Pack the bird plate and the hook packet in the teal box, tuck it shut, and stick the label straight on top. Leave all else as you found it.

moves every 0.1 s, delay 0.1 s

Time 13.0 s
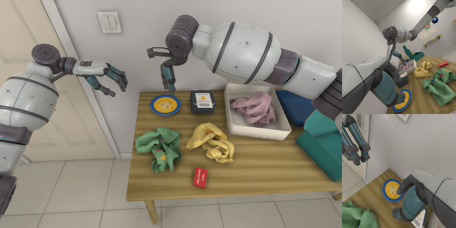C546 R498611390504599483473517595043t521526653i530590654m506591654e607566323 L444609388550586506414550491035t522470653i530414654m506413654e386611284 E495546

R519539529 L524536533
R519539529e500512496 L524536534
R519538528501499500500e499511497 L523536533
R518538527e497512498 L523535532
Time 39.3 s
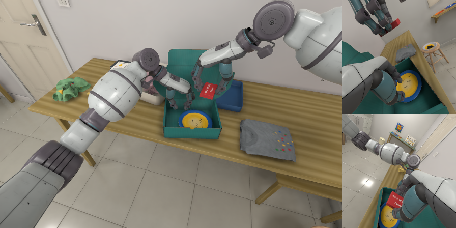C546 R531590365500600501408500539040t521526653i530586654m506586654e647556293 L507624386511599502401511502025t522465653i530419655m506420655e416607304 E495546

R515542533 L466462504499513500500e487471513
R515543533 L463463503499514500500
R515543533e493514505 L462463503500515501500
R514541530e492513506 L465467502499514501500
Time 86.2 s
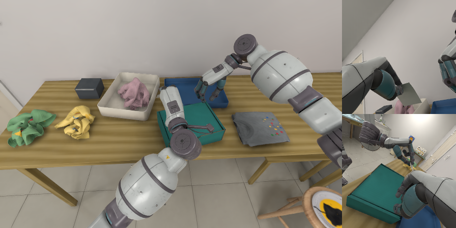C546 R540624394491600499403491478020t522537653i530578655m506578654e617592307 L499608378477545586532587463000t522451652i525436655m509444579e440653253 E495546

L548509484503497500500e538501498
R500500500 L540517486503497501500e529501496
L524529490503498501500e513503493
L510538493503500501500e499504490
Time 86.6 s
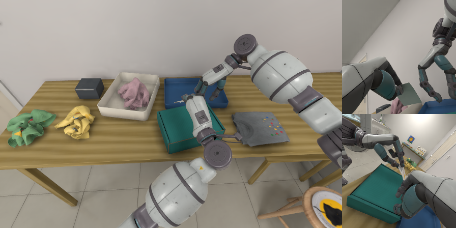C546 R540624394491600499403491478020t522537653i530578655m506578654e617592307 L518613372472541587533589469000t522451652i525436655m509444579e452653252 E495546

L503534493e494504489
L502524491
L503518490
L503517489
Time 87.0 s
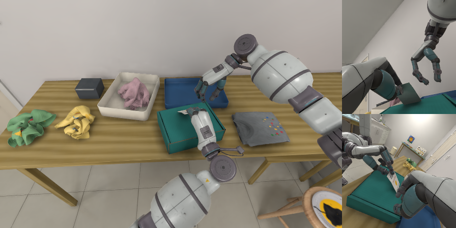C546 R540624394491600499403491478020t522537653i530578655m506578654e617592307 L520626368472539588532590471000t522451652i525436655m509444579e451655247 E495546

L504517489
L503516490
L502510494
hold
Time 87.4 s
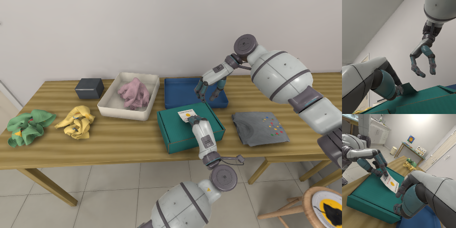C546 R540624394491600499403491478020t522537653i530578655m506578654e617592307 L521632364472539588532590470000t522451652i525436655m509444579e451656244 E495546

hold
hold
R478505492501500498500
R455510484501500495500
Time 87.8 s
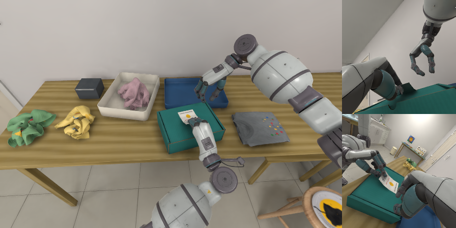C546 R539625394491600499403491478020t522537653i530578655m506578654e616593307 L521633364472539588532590470000t522451652i525436655m509444579e451656244 E495546

R443512479501500493500 L499500500
R448511481502500493500
R464514486501500496500e488506504
R481516491500500498500
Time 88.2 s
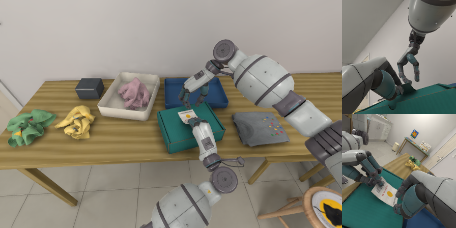C546 R518630386501600501403501478020t522537653i530578655m506578654e609596310 L521633364472539588532590470000t522451652i525436655m509444579e451656244 E495546

R494516496500500500500
R499515498
R501513499
R501512499 Lt503492498
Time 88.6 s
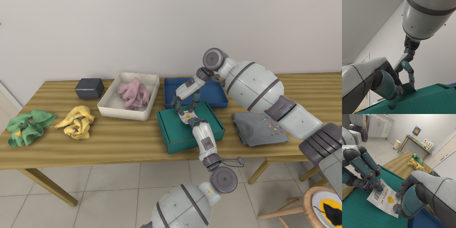C546 R515635384501600501402502478019t522537653i530578654m506578654e608598309 L521633364472539588532590470000t522451652i525436655m509444579e451656244 E495546

hold
hold
Rt500502500i500501501
Rt500505499i500499500m500499500
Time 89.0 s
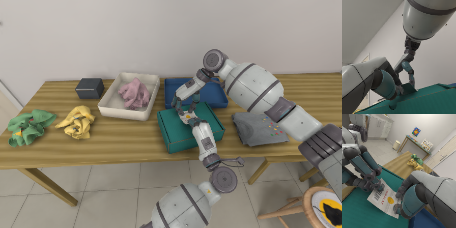C546 R515635384501600501402501478019t522537653i530576654m506578654e608599309 L521633364472539588532590470000t522451653i525436655m509444579e451656244 E495546

Rt501509498i500496499m500498499 L500500501499500499500t502494498i501506498
R502512501 L499499503493500498500t500498499i500502499
Rt501506499i500497500m500499500 L499498505487500496500t500501500i500499500
Rt500502500i500499500 L498498506483500495500e514500498
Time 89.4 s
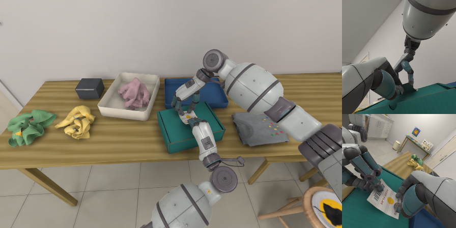C546 R515636384500600501402501478010t522544651i529575653m506576653e608599309 L521633365473545585534587465000t522452653i525435655m509444579e453657243 E495546

R503511502t500499500 L498498507483500495500t500501500i500499500e509497508
Rt499498501m500501501 L498498507483500495500t500501500i500499500e504495517
Rt499497501i500501501 L498499507482500495500t499503500i499497500e502493522
R503510503t499496501i500502501m500502501 L498499506483500495500t499508500i499491500m500501504e501492524
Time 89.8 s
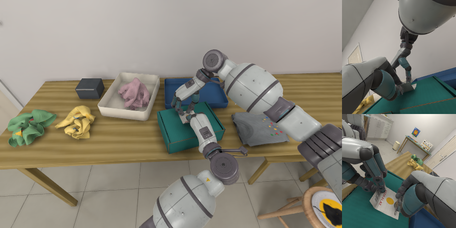C546 R515636384500600501402500478009t523545651i529574653m506575653e608599309 L520633366477564574540575447000t523453653i525434655m509444579e456656246 E495546

Rt499495501 L499500505484500495500t498511500i499491500m500500507e500491524
R503511505i500502501 L500501502487500496500t498512500i499492500m500502509e500492519
R502511506t499496501i500502501 L501501499490500497500t498510501m500503506e500494514
R502511506t499496501m500502501 L502500497493500498500m500501505e499496510
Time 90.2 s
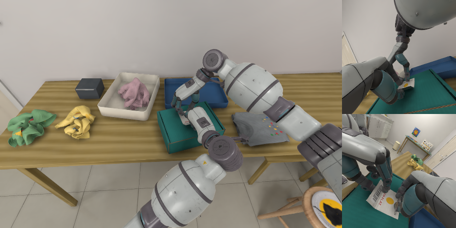C546 R515636385500600501403501478011t523543652i530575653m506576653e607599310 L520633366483581556545558432008t522464653i524425655m509446587e455652257 E495546

R502511505i500503501 L503499495496500499500e498496509
R502511505 L504498493m500498504e495497508
R502511505 L505498491t498504500m500499503e495497507
Rt497495501 L505497489t498504500e498499502
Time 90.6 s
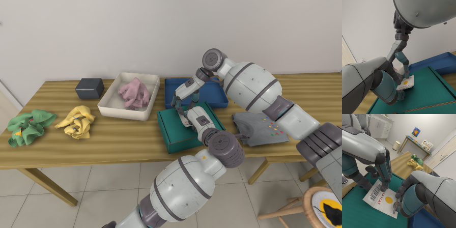C546 R515635385501600500403501478011t525543652i530574653m506576653e607598310 L521634364483583553546554429008t522463653i524423655m509446591e453650260 E495546

R502511502501500500500t497496501 L506496487e502501497
R502511500 L506497485t499499500e503503494
R502511499i500503501 L504499486t501495500e503503494
R502511499 L503501492t501494500
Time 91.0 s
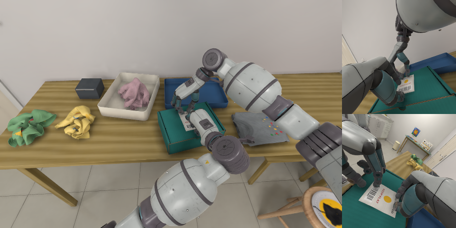C546 R514635386500600501402501478011t524543652i530574653m506576654e607599310 L523632358484583553545554429011t520466653i524423655m509446593e453651258 E495546

L501501498
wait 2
Rt498497501
hold
L501501502
L501502503
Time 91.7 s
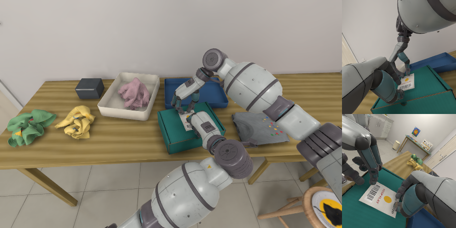C546 R515635386500600502402501478011t523543652i530574653m506577654e607599310 L523632357484584552545554429006t521461653i524423655m509446593e454651258 E495546

hold
Rt498496501
hold
hold
L505502489502505505500
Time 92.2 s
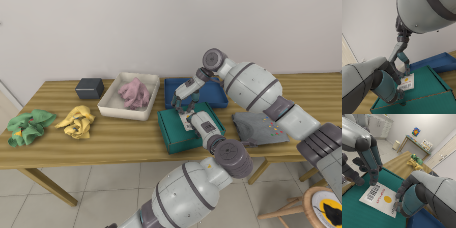C546 R515635386500600502402501478011t523543652i530574653m506577654e607599310 L523632357484584552545554429006t521461653i524423655m509446593e454651258 E495546

L509504477504511510500
L510507471505513511500e473503492
L509510472505511509500e475502493
L508519476503507506500e483504488
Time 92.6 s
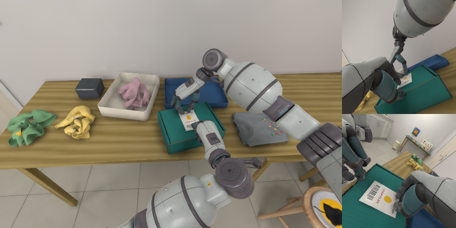C546 R515636386501600502402501478011t523543652i530574653m506577654e607599310 L527634346481577561526564427006t521461653i524423655m509446593e445653255 E495546

L507529481e491506484
L504533492e494505486
L500530501e495503491
R502510499 L498520508e496501498
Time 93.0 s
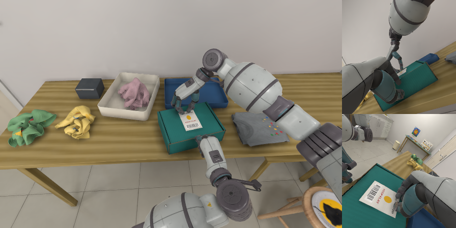C546 R515636386500600502402501478011t523543652i530574653m506577654e607599310 L528646342481576562523565427006t521461653i524423655m509446593e441655249 E495546

R503510498 L498510510
R505509494
R506509490
R507508486i500502501m500500501
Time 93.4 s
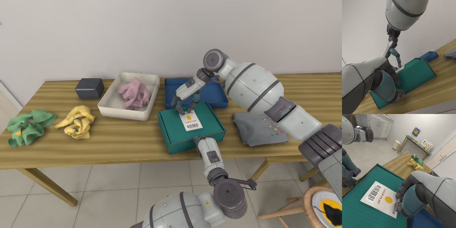C546 R515635384500600502402501478011t520544652i530574653m506577654e609599308 L528648343481576562523565427004t521461653i524426654m509446593e441654249 E495546

R508508482499501499500 L499501502
R508508478i500503501m500501500 Li499493502
R508509476m501500500 Li498488503
R509509475t500498501i500503501m501498500 Li497483505
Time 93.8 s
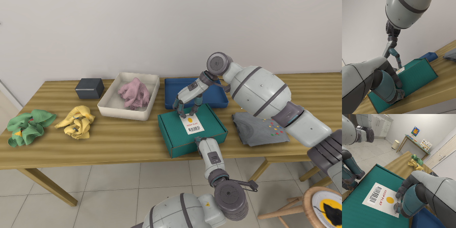C546 R518635376500600503402501480016t521540653i530575653m505579654e615600304 L528648343482576562522565427001t521461653i525434652m509446593e440654249 E495546

R508509479t500497501m501499500 L497503506i497483504
R506508485i500504502m501499500 Li497482504
R503508491 Li497482504
Rt502498500i501504501m501500500 Li497481503
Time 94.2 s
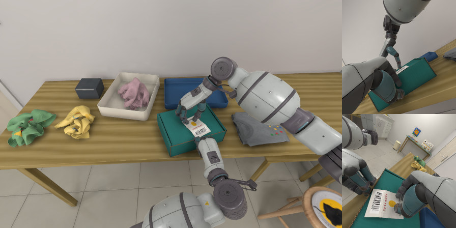C546 R520635370501600502402501479018t520538653i529576654m506578654e619601300 L528648343481576562522565427003t521460653i524428654m509446593e440654249 E495546

Rt502498500i501505501 Li497482503
R500501501500500500500 L500501501500500500500i497482503
Rt504497501
Rt503498501m499500500
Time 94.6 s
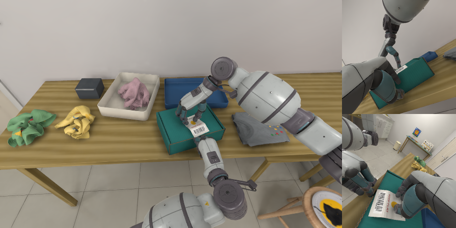C546 R519635370500600502402501479021t521537653i530580655m506578654e619601299 L528649343482576562522565427010t521460653i522415657m509446593e440654249 E495546

Li499496500
Li499498500
Li500499500
Ri500500501 Li500502500
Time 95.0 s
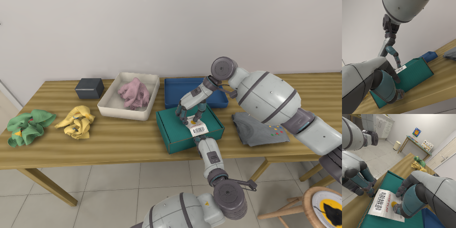C546 R520635370500600502402501479021t522537653i530580655m505578654e619601300 L528649343481576562522565427010t521461653i522415656m509446593e440654249 E495546

R503506496t501499500 L499500501i500503499
R506511489499500499500t501500500i500499500 L498500502i500504499
R508513483 L498500502500499500500i500505499
R509513480 Li500503500
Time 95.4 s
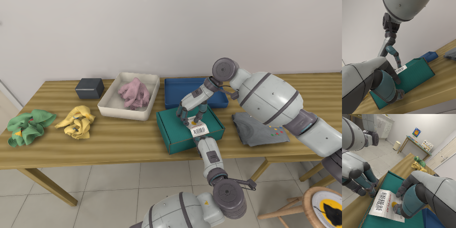C546 R521635367501600502402501479020t519537653i529579655m505578654e622601298 L528648344481576562523565427007t521461653i523421655m509446593e440654249 E495546

R507513484 L500501502i500502500
R505514490t506499501
Rt508499501i501499499
Rt509499502m501501501
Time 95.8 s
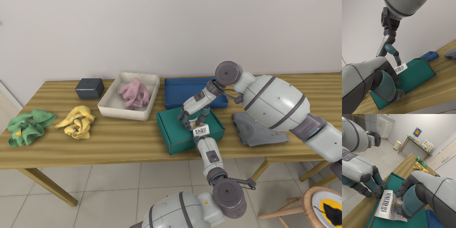C546 R522635364501600503402501479019t516538652i529579655m505578654e624601296 L528648344481576562523565427005t521461653i524425655m509446593e440654249 E495546

Rt510499502
Rt511499502i501498500
Rt512498501
Rt513498501 Li499498500
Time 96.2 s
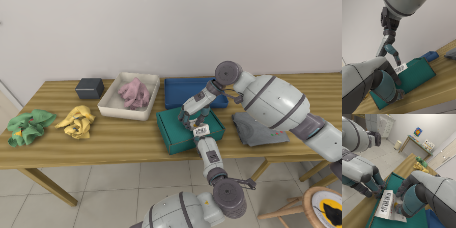C546 R522635364502600503402502479019t517539653i530579655m506578654e624601296 L528648344481576562523565427005t521461653i524425655m509446593e440654249 E495546

Rt514498501i500497500
Rt515498501 Li499497500
Rm499502501 Lt500501500i499495500
R503508497t516494501i500502500m499506501 L502499495t500504500i499491500
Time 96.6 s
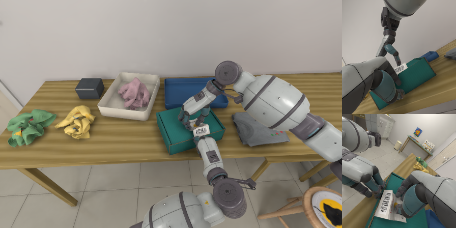C546 R522635364501600503402502479019t517538653i530579655m506577654e624601296 L528648344481576562523565427005t521461653i524425654m509446593e441654249 E495546

R503500497t517490501i500506500m499511501 L505497486t500508500i498486500
R505485499t513485500i500511500m500514500 L505488480t500510500i498483500e503502495
R510467504499501502500t505483499i500514500m500515500 L501478478t500512500i498487500e502501497
R522464509499503503500t492489499i500512499 L490472481t500511500e496499498
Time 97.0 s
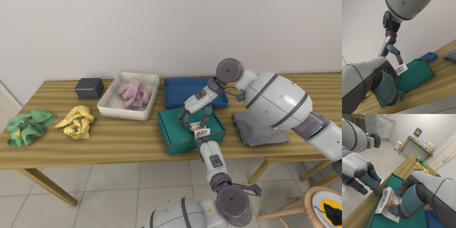C546 R524628363501600501402501479045t534524654i530588655m506592655e625598296 L529643336481576562523565427024t521471653i522407654m509446593e441655247 E495546

R536475514499505504500t488495500i500508500m500505500 L480475485i500498500e487499496
R546482517499505505500 L473476489e481499498
R549483518499505505500t494501500 L472477490i500501500e480499498
R548483518499506505500 L471476491e481498499
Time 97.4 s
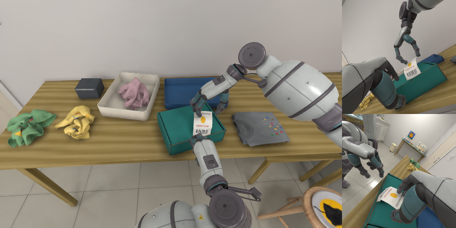C546 R541619370494600500401494486057t522519653i530596655m506597655e634593291 L519632330481576562523564427032t521478653i522405654m509446593e434655246 E495546

R548482518500506505500 L471475491e481497499
R548484517500505505500 L471476490e483499496
R547484517499505504500 L472477490e491504483
R533489512499504503500 L480484493e498506480
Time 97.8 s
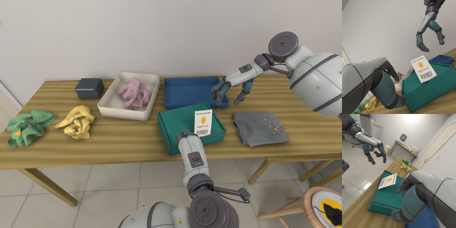C546 R561611378487599500401487494056t521520653i530596655m506597655e641588287 L507621326482576562523564427032t521478653i521406654m509446593e428655243 E495546

R514495505 L491493496e501503488
R502500501 Le501501497
hold
R499501500
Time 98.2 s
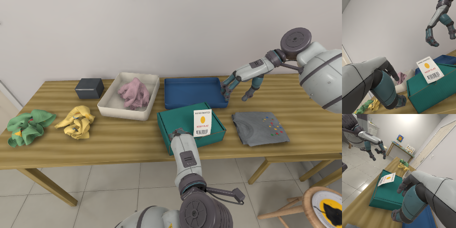C546 R565610379485599500401485496056t521520653i530596655m506597655e642587286 L504620325481576562523565427032t521478653i521406654m509446593e428656240 E495546

hold
hold
R500501499 L500500499
hold
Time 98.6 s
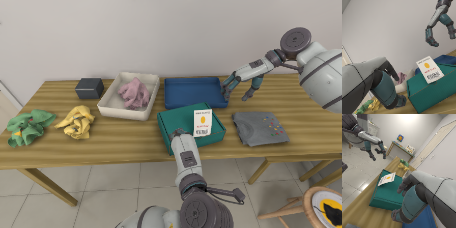C546 R565610379486599500401486496056t521520653i530596655m506597655e642587286 L504620325481576562523565427032t521478653i521406654m509446593e428656240 E495546

R499501500
hold
R500501500
Ri499501500
Rt500495501i498507501m500492497
Rt500484502i496517502m501473481
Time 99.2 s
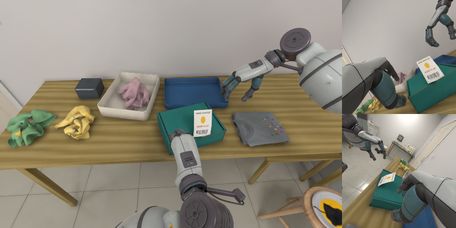C546 R565610379486599500401486496056t521520653i530597655m506597655e642587286 L504620325481576562523565427032t521478653i521406654m509446593e428656240 E495546

Rt501478501i494527499m502460457
Rt501476499i493525497m502468448
Rt500480497i495516496m502485459
Rm501497484
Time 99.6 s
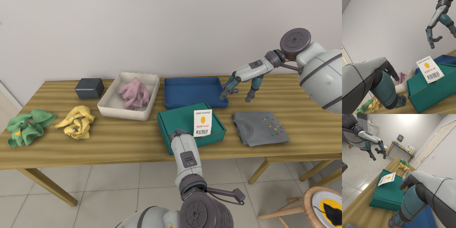C546 R565610379486599500401486496075t522495654i523626654m508556607e642587286 L504620325481576562523565427032t521478653i521406654m509446593e428656240 E495546

Rm501499493
Rm500500496
Rm500500496
hold
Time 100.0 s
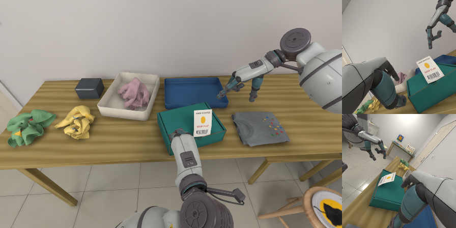C546 R565610379486599500401486496085t521486652i522629653m508555594e642587286 L504620325481576562523565427032t521478653i521406654m509446593e428656240 E495546

hold
hold
R494500499497507499500t500508502i500490502
R489500498494514498500t500512502i500487502
R487500498493517497500t500514501i500485501
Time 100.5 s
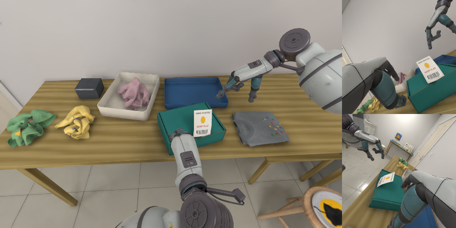C546 R562610378487599497401487506075t522492653i522621654m508555593e642587285 L504620325481576562523565427032t521478653i521406654m509446593e428656239 E495546

R487499498493517497500t500512500i500488500
R487500498493517497500t500509500i500489500
R488500497493517497500t500509500i500489500
R488500498493517497500t500510500i500489500e504494498
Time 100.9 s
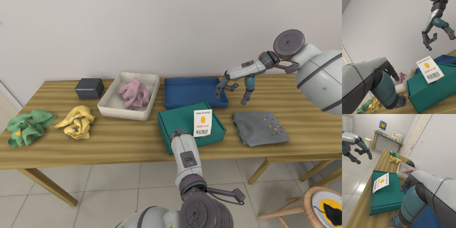C546 R557610377490599489405494531054t522506654i522606655m508555593e643586285 L504620325481576562523565427032t521478653i521406654m509446593e428656239 E495546

R488500498493517497500t500511500i500489500
R487500498494517497500t500510500i500489500
R487500498494517497500t500510500i501489500
R488500498493517498500t500509500i501489500
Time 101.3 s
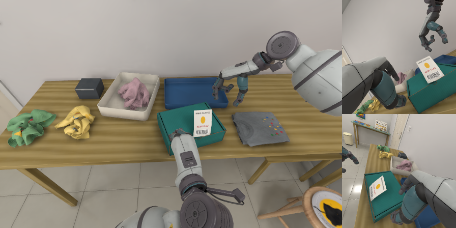C546 R552610376492598481416503554035t522518654i522593655m508554593e643585286 L504620325481576562523565427032t521478653i521406654m509446593e428656240 E495546

R488500498493517498500t500509500i501489500
R488501497493517497500t500510500i500496500
R488500497493517497500t500510500i500496500
R488500498493517497500t500500499i500499500
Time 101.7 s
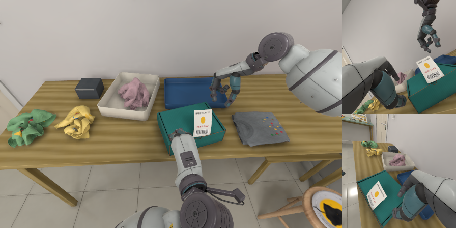C546 R547611374490596473432513572019t522529654i523584655m508554593e642584288 L504620325481576562523565427032t521478653i521406654m509446593e428656240 E495546

R488500498493517497500t500502499i501494499m500500498
R488501498493517497500t500501500i500499500m500500499
R488500497493517497500t500504500i500498500m500500501
R488500498493517497500t500504501m500500501
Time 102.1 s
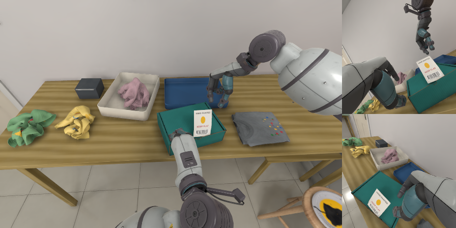C546 R542611373487593466450523584016t522531653i523581654m509554592e640584290 L504620325481576562523565427032t521478653i521406654m509446593e428656240 E495546

R488500498493516496500t500501500i500501500
R488501497493516496500t500504499i500496499m500500499
R488500497493517497500t500502500i500499500m499500500e492498511
R489500497493517497500t500503500m500500499
